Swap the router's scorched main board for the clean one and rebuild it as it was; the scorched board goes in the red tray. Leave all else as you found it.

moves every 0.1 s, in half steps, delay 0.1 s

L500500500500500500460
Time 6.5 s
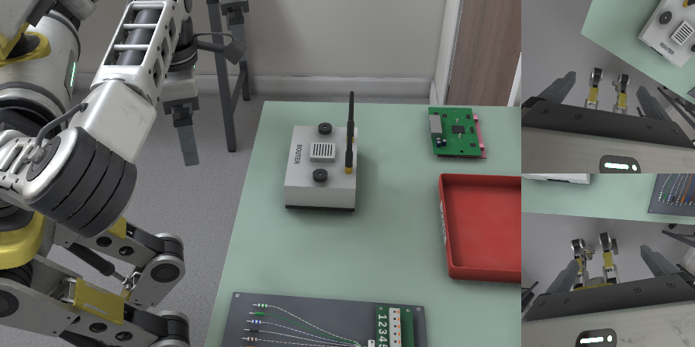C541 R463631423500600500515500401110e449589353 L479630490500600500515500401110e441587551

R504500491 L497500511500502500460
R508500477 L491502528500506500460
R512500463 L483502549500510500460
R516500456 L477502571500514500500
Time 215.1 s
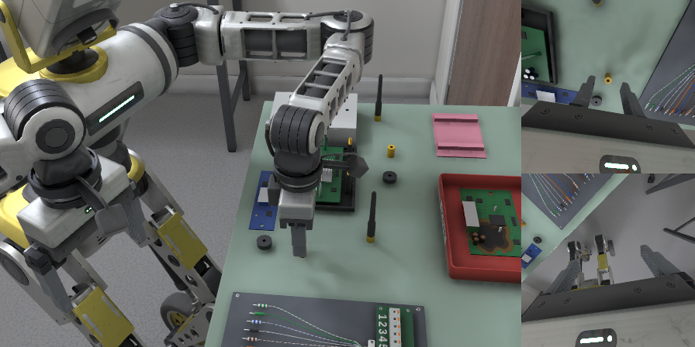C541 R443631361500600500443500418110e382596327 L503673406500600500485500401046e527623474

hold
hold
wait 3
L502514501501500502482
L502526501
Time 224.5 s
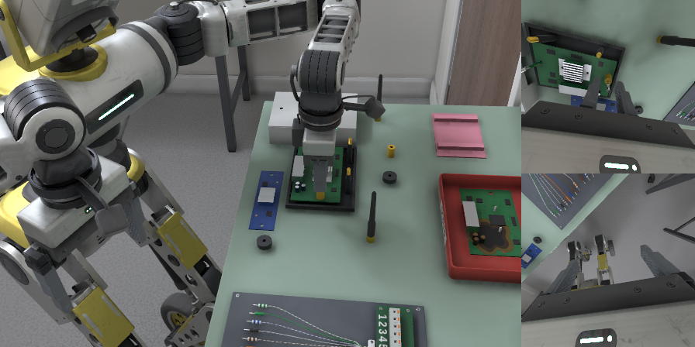C541 R443631361500600500443500418110e382595327 L513664435500600500485500401028e526619506

L561488553
L575512564
L577522565
L575524564e473504556
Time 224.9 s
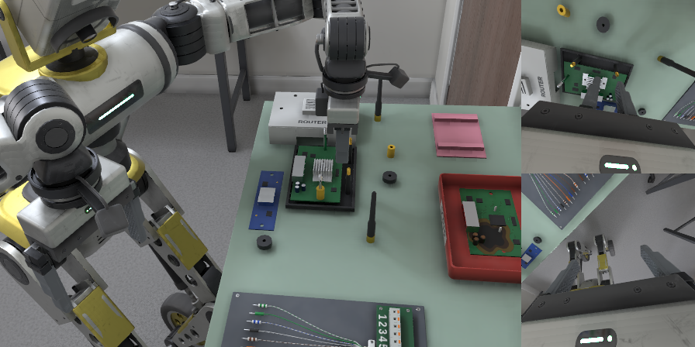C541 R443631361500600500443500418110e382595327 L525661445499600500485500401028e523620516

L574524562
L572522560
L564526556501500498500
L547528540
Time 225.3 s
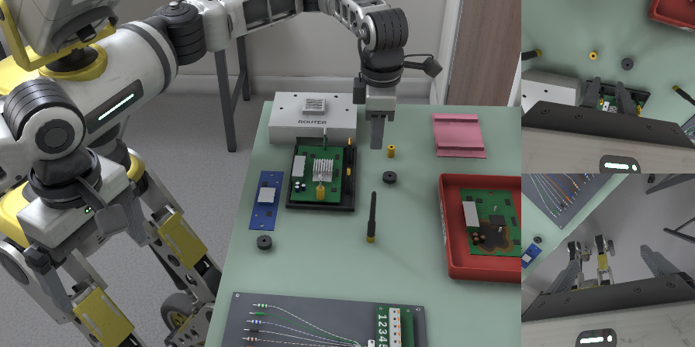C541 R443631361500600500443500418110e382595327 L543667461499600500485500401028e517622528

L528528523
L514522511
L503516503
L500510500
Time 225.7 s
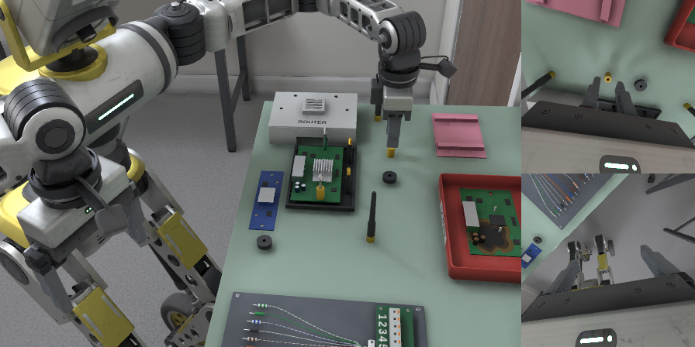C541 R443631361500600500443500418110e382595327 L548672465500600500485500401028e516623529

L499506498
hold
hold
hold
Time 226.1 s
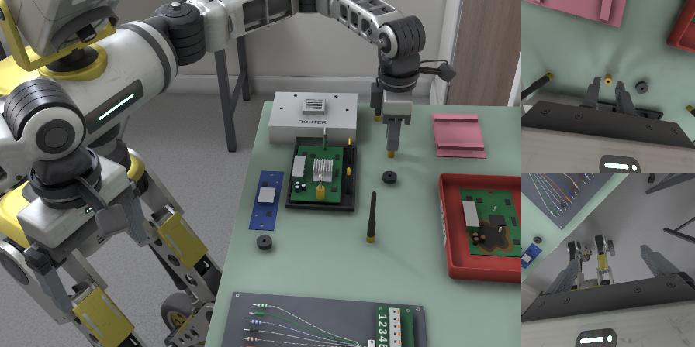C541 R443631361500600500443500418110e382595327 L548674465500600500485500401028e516623529

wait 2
L500514500
L500526500
L500526500
L500518500
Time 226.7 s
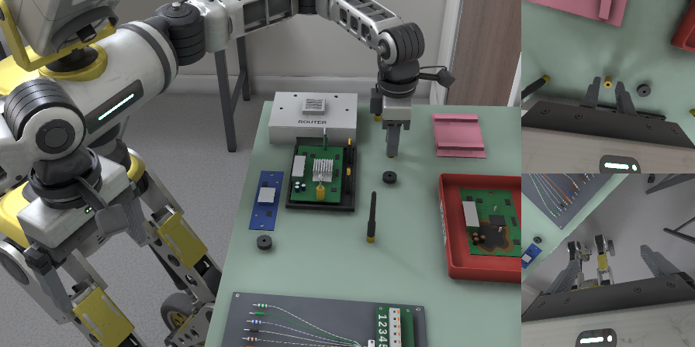C541 R443631361500600500443500418110e382595327 L548678465500600500485500401028e516624529

L500510500
hold
hold
L500500500500500500481
hold
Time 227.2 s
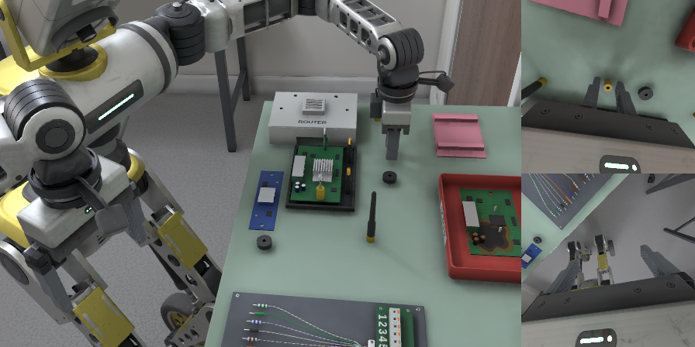C541 R443631361500600500443500418110e382595327 L548679465500600500485500401028e516625529

hold
hold
L500496500
L500480500500500500495
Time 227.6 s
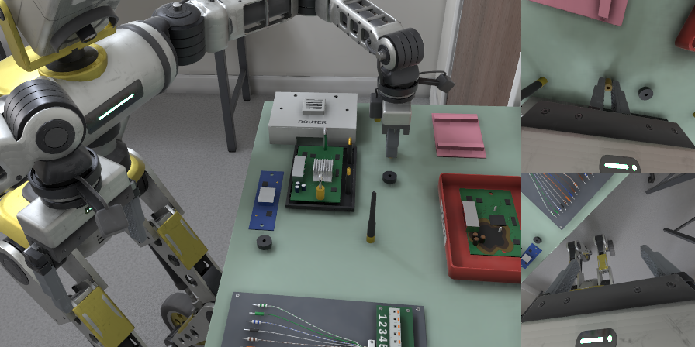C541 R443631361500600500443500418110e382595327 L548679465500600500485500401013e516625529

L496462501
L476444503
L455434503
L431444506
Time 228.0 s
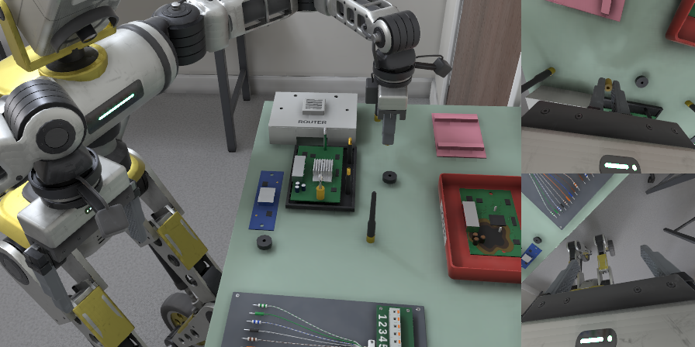C541 R443631361500600500443500418110e382595327 L545669466501600500485500401013e515623530

L414460506
L410466507
L414470506
L433482505
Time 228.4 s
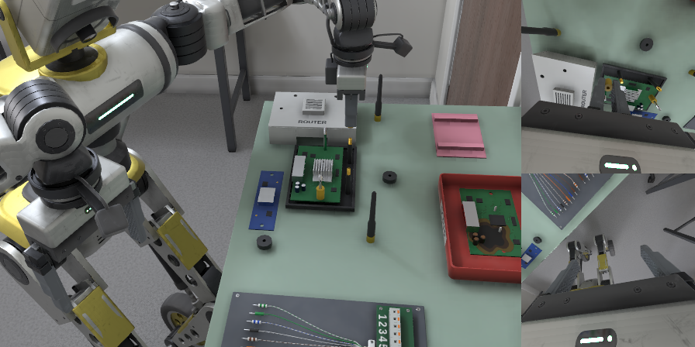C541 R443631361500600500443500418110e382595327 L527660467501600500485500401013e511621535

L453494503
L471504502
L488510501
L496510499
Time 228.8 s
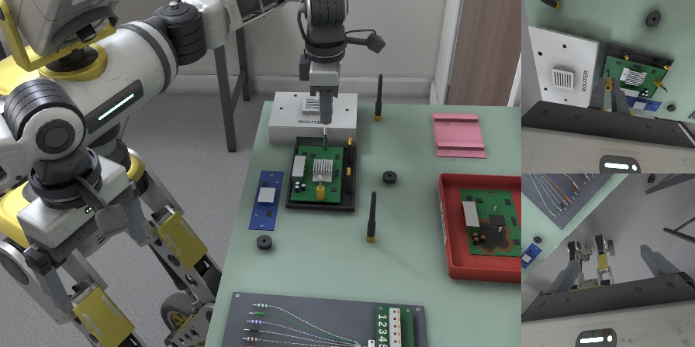C541 R443631361500600500443500418110e382595327 L518659468501600500485500401013e509620537

L500506500
L500504500
hold
hold
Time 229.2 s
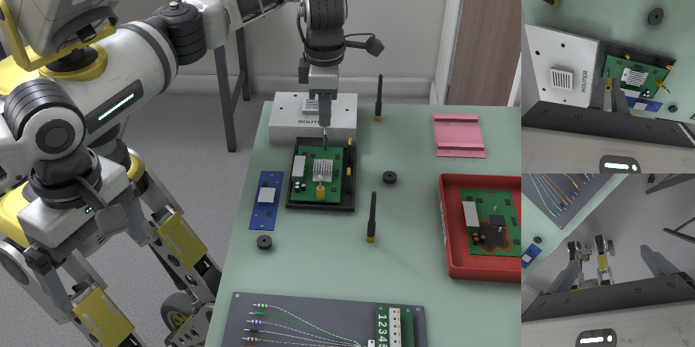C541 R443631361500600500443500418110e382595327 L517660468500600500485500401013e509621538

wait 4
L500502500
L502506499
L502510499
L500510500
L498510501
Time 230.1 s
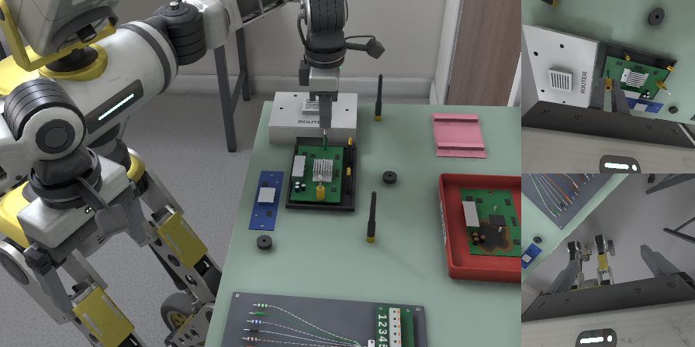C541 R443631361500600500443500418110e382595327 L518662468500600500485500401013e509621538

L500510500498500501500
L500510500
L500510500
L500510500
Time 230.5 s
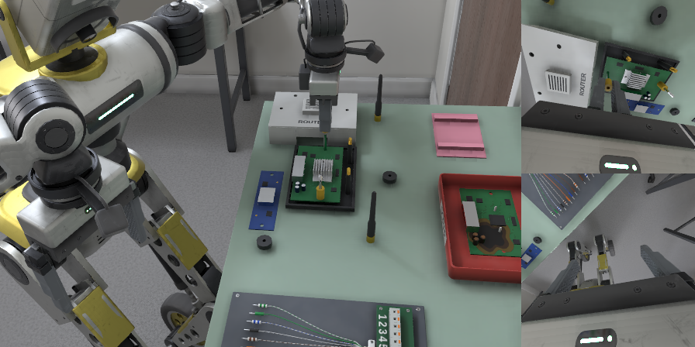C541 R443631361500600500443500418110e382595327 L517664468500600499485499401013e508621539

L500508500
hold
L498502501
hold
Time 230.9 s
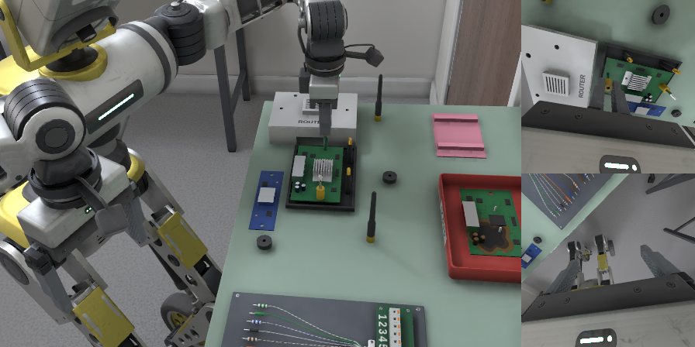C541 R443631361500600500443500418110e382595327 L517665468500600499485499401013e508621539

L499500498
hold
L501500498
hold
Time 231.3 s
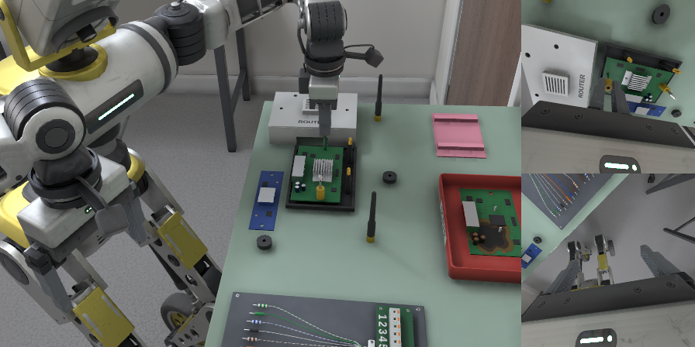C541 R443631361500600500443500418110e382595327 L517666468500600499485500401013e508622539

L502502499
L502502501
hold
L501500502
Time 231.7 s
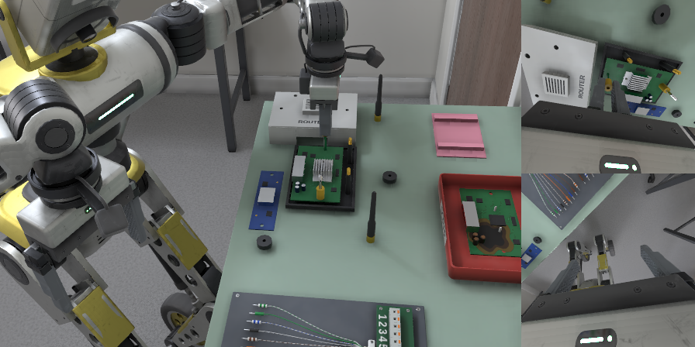C541 R443631361500600500443500418110e382595327 L518666468500600499485499401013e508622539

hold
L499500502
L498500501
hold
L500502500
L502504499
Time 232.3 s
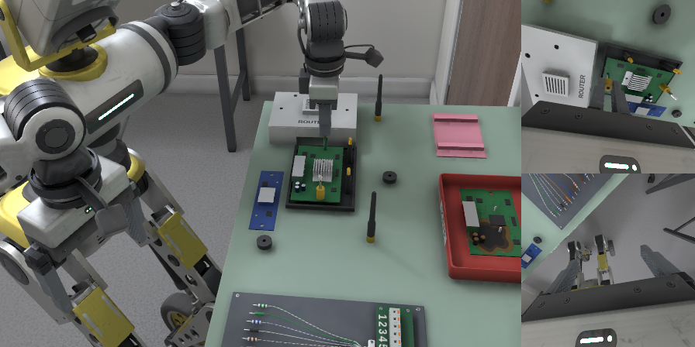C541 R443631361500600500443500418110e382595327 L517666468500600499485499401013e508622539

L502508499
L500510500
L500510500
L500510500
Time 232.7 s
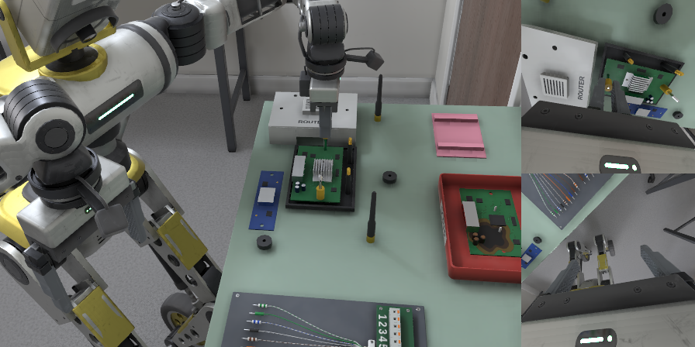C541 R443631361500600500443500418110e382595327 L518668468500600499485499401013e508622539

L500510500
L500510500
L500510500
L500510500
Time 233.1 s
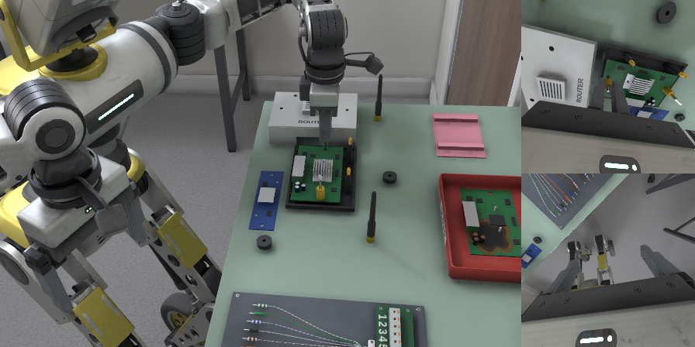C541 R443631361500600500443500418110e382595327 L518670468500600499485499401013e508622539

L500510500
L500510500
L500510500
L500510500
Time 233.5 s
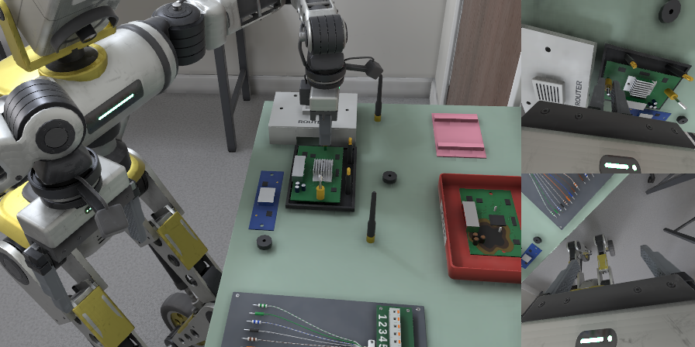C541 R443631361500600500443500418110e382595327 L517672468500600499485499401013e508623539

L500510500
L500510500
L500510500
L500508500
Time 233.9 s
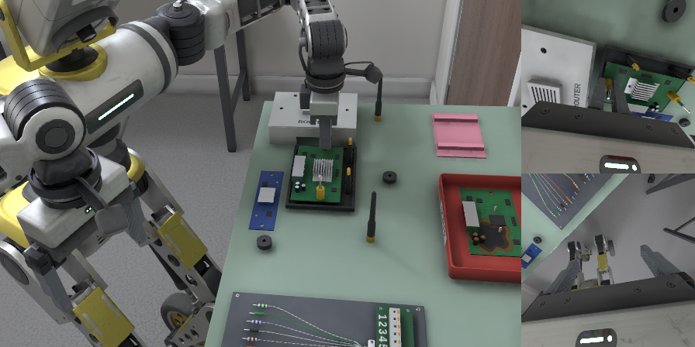C541 R443631361500600500443500418110e382595327 L517674468500600499485499401013e508623539

hold
hold
L500502500500500500539
hold
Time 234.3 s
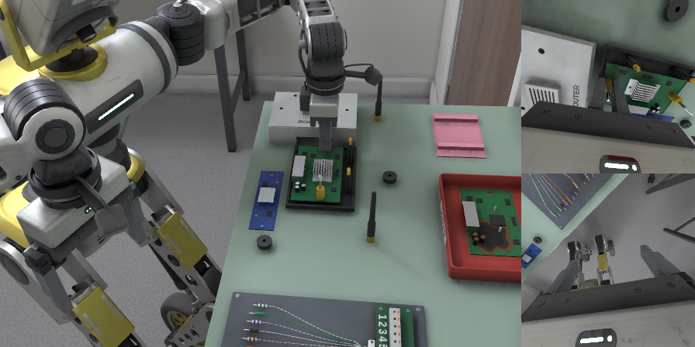C541 R443631361500600500443500418110e382595327 L517675468500600499485499401013e508623539

hold
hold
L500488500
L500468500
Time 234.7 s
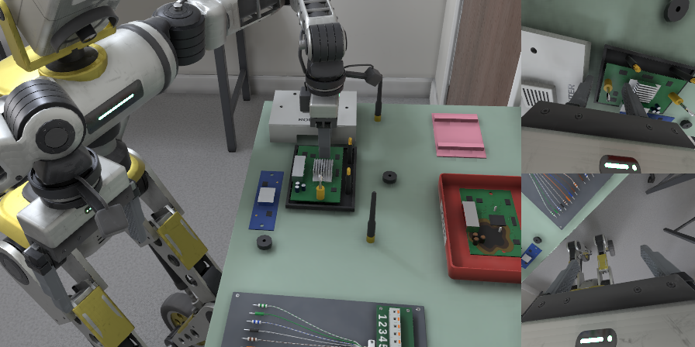C541 R443631361500600500443500418110e382595327 L517674468500600499485499401052e508623539

L496444495
Re500500500 L488424489e514480483
L471440473
L448484449
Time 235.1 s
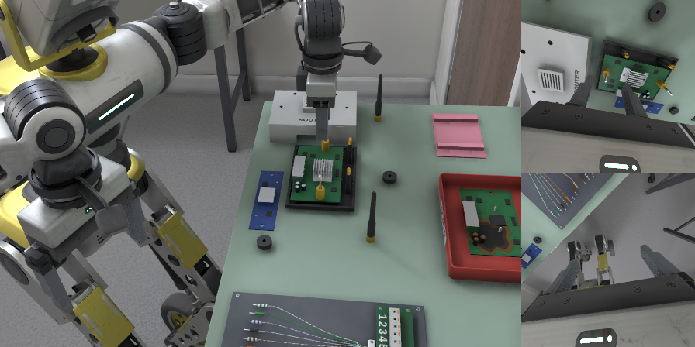C541 R443631361500600500443500418110e382595327 L516662466501600499485499401052e509621538

L432520432
L429534429
L428536431
L430534433e543506396
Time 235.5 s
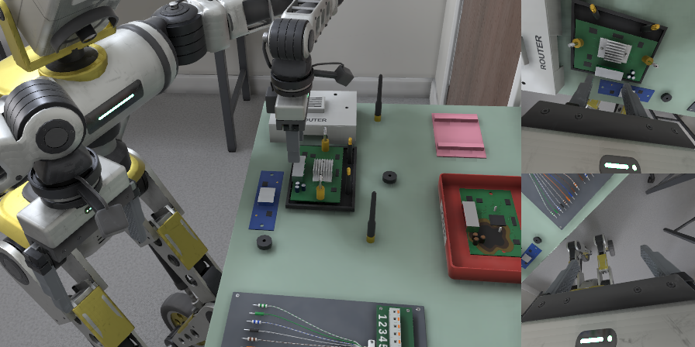C541 R443631361500600500443500418110e382595327 L501666452501600500485500401052e520620523

L441534442e533508407
L459532460e520508434
L475528478499498502500
L489522491
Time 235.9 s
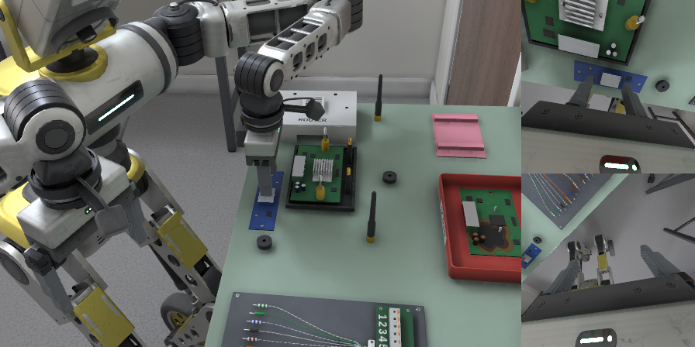C541 R443631361500600500443500418110e382595327 L490673441500600500485500401052e527622503

L499516496
L499508498
L500504500
hold
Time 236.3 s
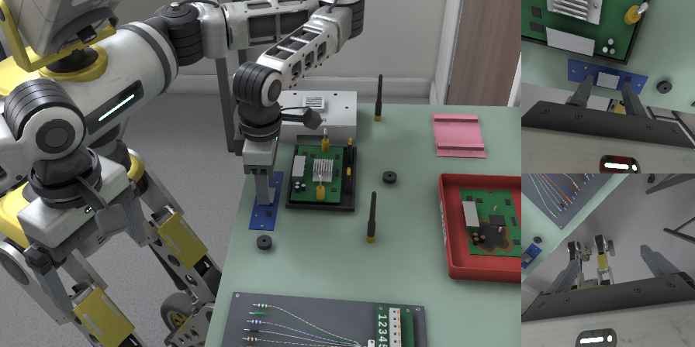C541 R443631361500600500443500418110e382595327 L489676440500600499486499401052e527624501

hold
hold
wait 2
L500510500502502499500
L500518500
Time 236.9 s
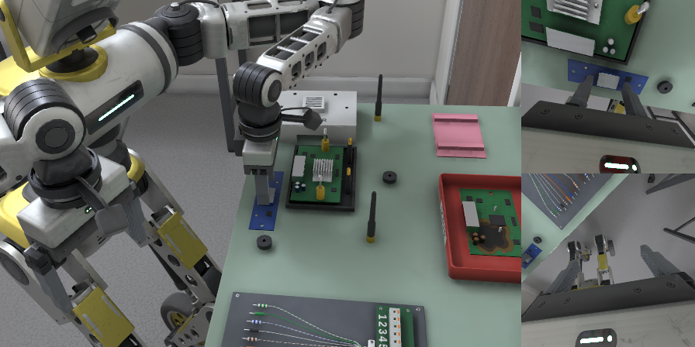C541 R443631361500600500443500418110e382595327 L489676440500600499485499401052e527624501

L502518499
L502512499
L500506500
hold
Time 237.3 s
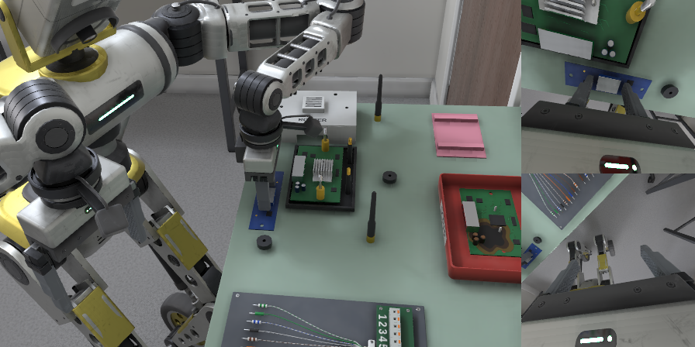C541 R443631361500600500443500418110e382595327 L489680440500600500485500401052e527626501

hold
hold
L500500500500500500480
hold
hold
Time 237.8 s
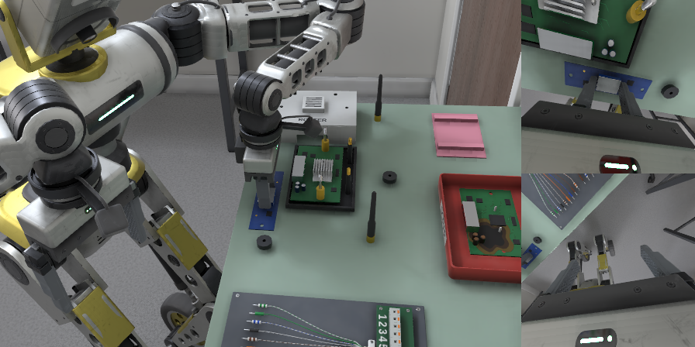C541 R443631361500600500443500418110e382595327 L489680440500600500485500401037e527626501

hold
L500490500
L500472500500500500492
L507450502
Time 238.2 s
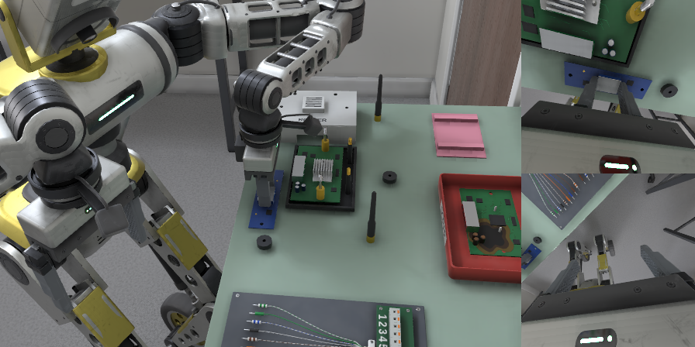C541 R443631361500600500443500418110e382595327 L489677440500600500485500401037e527625501

L517430508
L539430518
L565450529
L581466535
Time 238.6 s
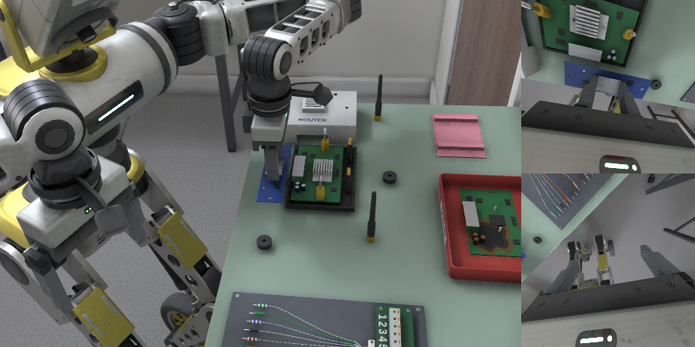C541 R443631361500600500443500418110e382595327 L495664443500600500485500401037e526619506

L583472536
L570480532
L553492524
L534502515
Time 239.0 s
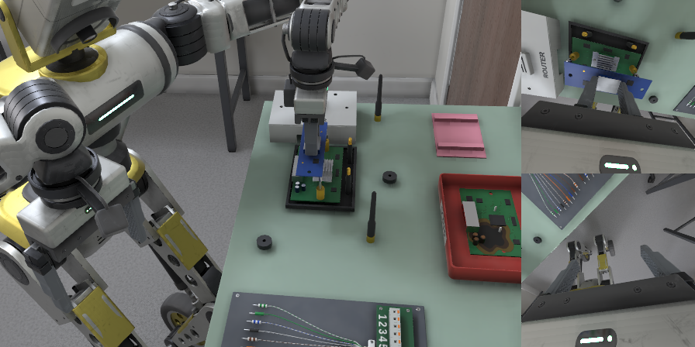C541 R443631361500600500443500418110e382595327 L513659450499600500485500401037e521619521

L516510506
L504512501
L500508500
L500504500
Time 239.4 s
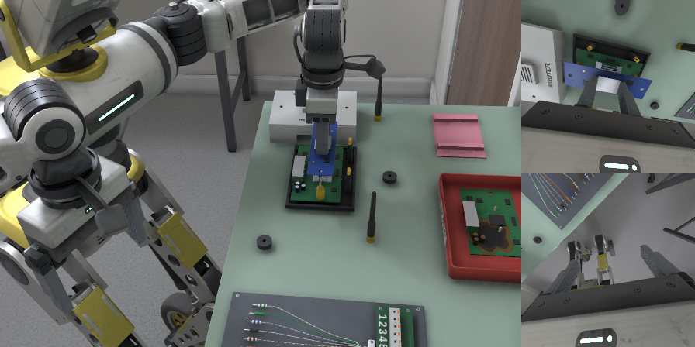C541 R443631361500600500443500418110e382595327 L515661451500600500485500401037e520620522

hold
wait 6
L500502500
L498506501498500499500
L499508502
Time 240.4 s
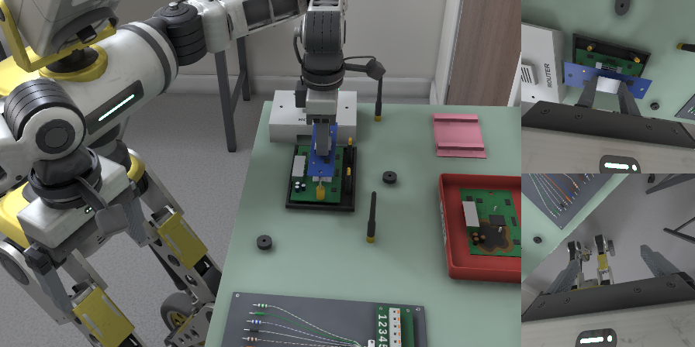C541 R443631361500600500443500418110e382595327 L515661451500600500485500401037e520620522

L501508502
L502510499
L500510500
L500510500
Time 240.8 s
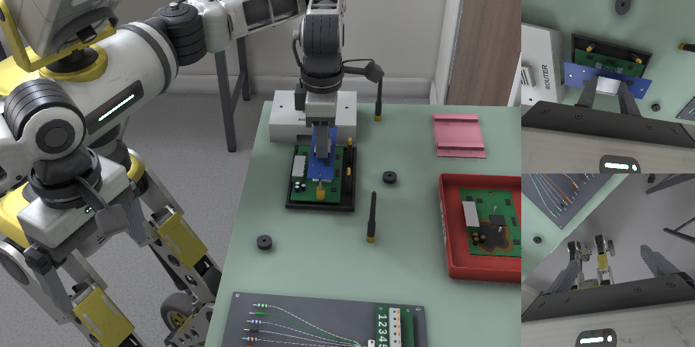C541 R443631361500600500443500418110e382595327 L515664451500600499485499401037e520621523

L500510500e498496501
L500508500
L500506500
hold
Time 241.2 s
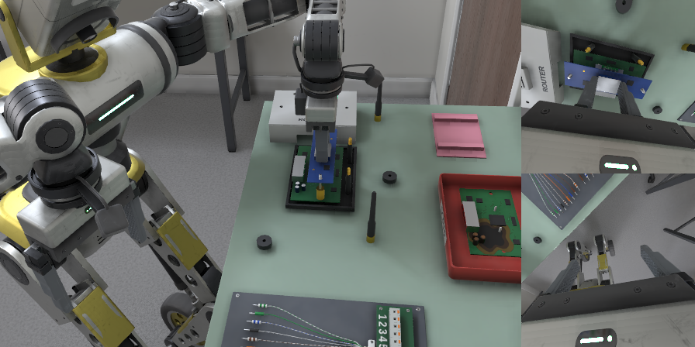C541 R443631361500600500443500418110e382595327 L515666452500600499485499401037e519621523

L498502499
hold
hold
L499502498
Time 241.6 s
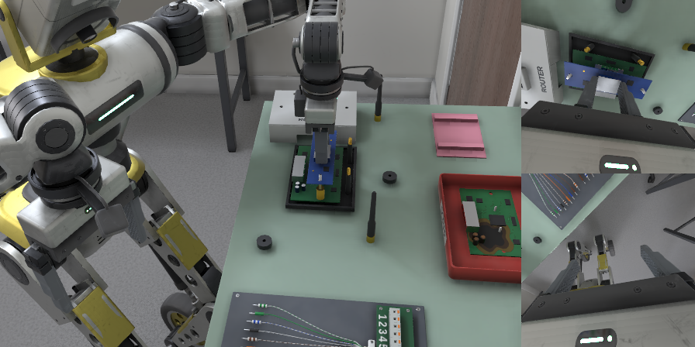C541 R443631361500600500443500418110e382595327 L515666451500600499485499401037e519621523

L501502498
L502500499
L502500499
L502500501
hold
L501500502
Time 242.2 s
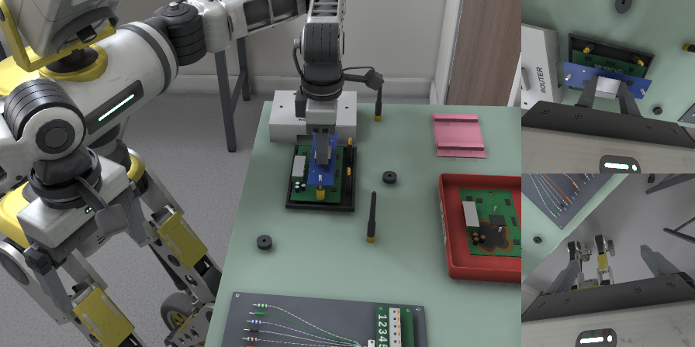C541 R443631361500600500443500418110e382595327 L515666451500600499485499401037e519621523

L499500502
hold
L498500501
L498502501
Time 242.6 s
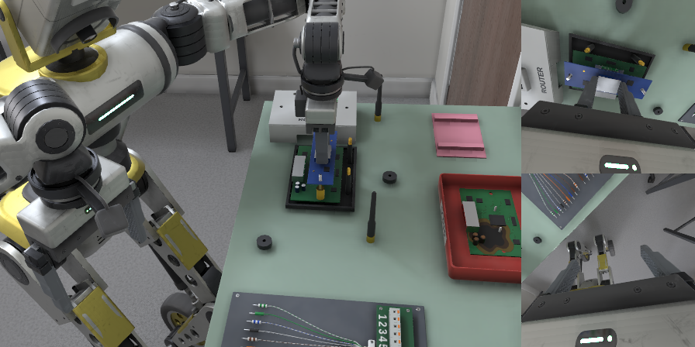C541 R443631361500600500443500418110e382595327 L515666451500600499485499401037e519621524

hold
L500504500
L500508500
L500510500
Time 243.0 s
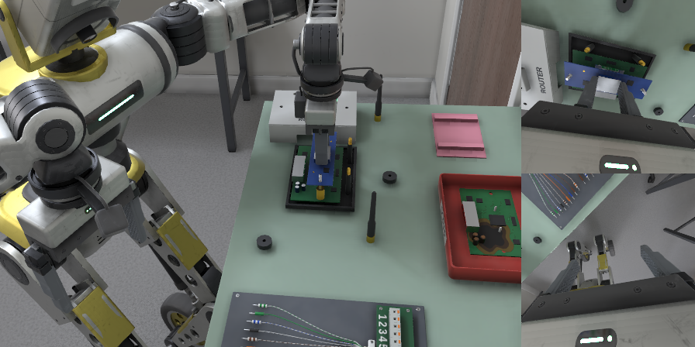C541 R443631361500600500443500418110e382595327 L515667452500600499485499401037e519621523

L500510500
L500510500
L500510500
L500508500
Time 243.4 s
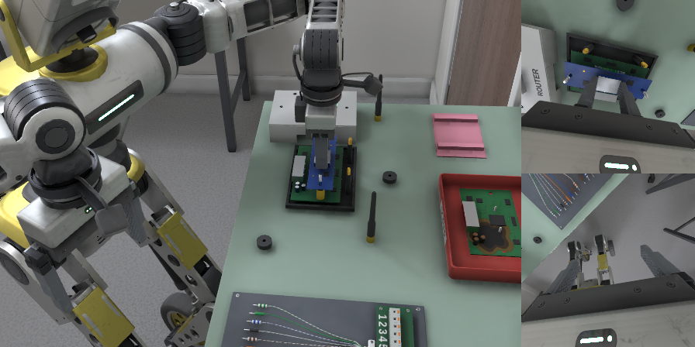C541 R443631361500600500443500418110e382595327 L515669451500600499485499401037e519622524

hold
hold
L500502500500500500521
hold
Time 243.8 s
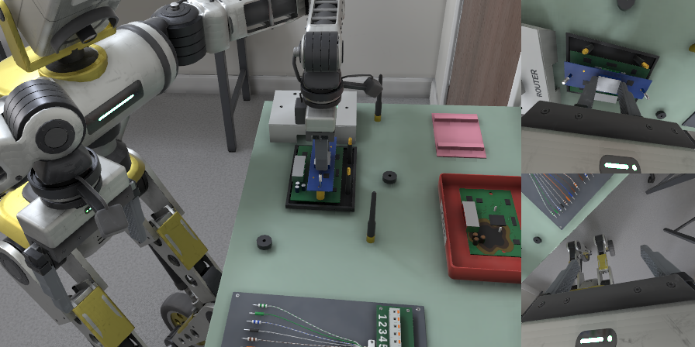C541 R443631361500600500443500418110e382595327 L515670452500600500485500401055e519622523

hold
hold
L500488500
L500470500
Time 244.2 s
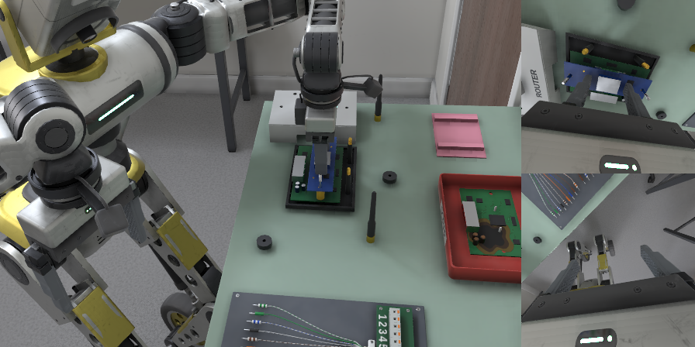C541 R443631361500600500443500418110e382595327 L515669452500600499485500401058e519622523

L501454512500488500500
L499444534500464500500
L498456559500436500500
L498486580500416500500
